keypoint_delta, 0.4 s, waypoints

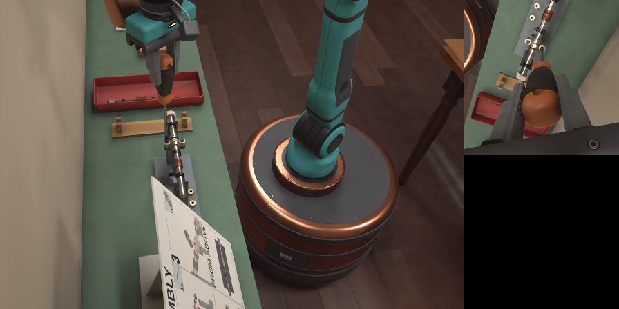R -81 506 626, 1 100 -1, -67 0 -75, 31. Camera 1684, 6 75 66, 100 -8 0

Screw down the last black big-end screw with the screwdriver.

R501495499478501477517501526
